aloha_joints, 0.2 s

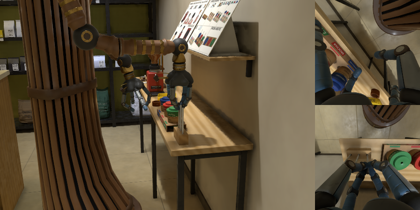R joints -23 16 -25 73 7 -88 -39, 505 136 158, 0 0 -100, 8 100 0, 1, tips 0 -10 177, 10 0 177, 0 11 177, -11 0 177. L joints -1 -49 1 107 -8 -44 55, 173 283 69, 25 11 -96, -61 -76 -24, 60, tips 0 40 171, 146 0 157, 0 -39 171, -143 0 160. Torso joints 741. Base. Camera 1163 -1161 578, -50 82 -27, 86 51 -2
[-0.015, -0.849, 0.024, 1.869, -0.133, -0.772, 0.962, 0.31, 0.000, 0.040, 0.171, 0.146, 0.000, 0.157, 0.000, -0.039, 0.171, -0.143, 0.000, 0.160, -0.405, 0.279, -0.431, 1.276, 0.118, -1.530, -0.674, 0.01, 0.000, -0.010, 0.177, 0.010, 0.000, 0.177, 0.000, 0.011, 0.177, -0.011, 0.000, 0.177, 0.741, 0.000, 0.000, 0.000]

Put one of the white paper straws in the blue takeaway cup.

[-0.015, -0.849, 0.024, 1.869, -0.133, -0.772, 0.962, 0.31, 0.000, 0.040, 0.171, 0.146, 0.000, 0.158, 0.000, -0.039, 0.171, -0.147, 0.000, 0.156, -0.403, 0.277, -0.431, 1.295, 0.117, -1.547, -0.674, 0.00, 0.000, 0.006, 0.167, -0.015, 0.000, 0.160, 0.000, -0.012, 0.160, 0.014, 0.000, 0.160, 0.741, 0.000, 0.000, 0.000]
